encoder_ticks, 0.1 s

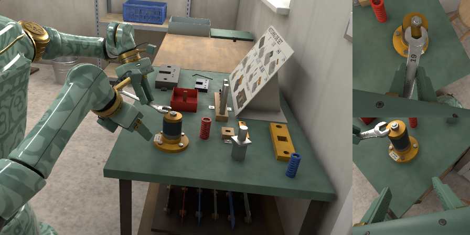R joints 88 25 -59 111 -138 94 -13, 545 16 132, 30 57 -77, 89 -47 0, 74. L joints 75 59 -43 132 105 -106 -112, 518 219 118, 48 -25 -84, -48 -88 -1, 20. Torso joints 171. Base. Camera 742 -623 535, -13 87 -48, 98 19 7
3049,2335,1378,3316,477,3116,1905,74,2905,2723,1560,3552,3239,837,770,20,171,0,0,2048

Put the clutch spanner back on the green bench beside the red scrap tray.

3049,2334,1377,3315,477,3116,1905,74,2967,2726,1562,3506,3302,803,772,0,171,0,0,2048
